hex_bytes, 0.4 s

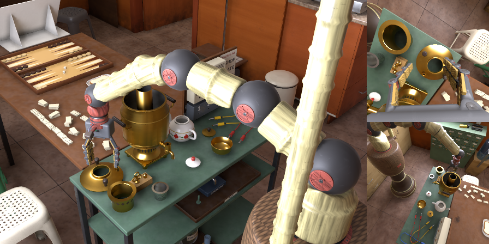R -280 1007 1164, -1 100 -7, -97 1 25, 90. Camera 1125, 1 58 82, 100 -2 0

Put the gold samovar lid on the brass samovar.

7649288F28067757AB50A
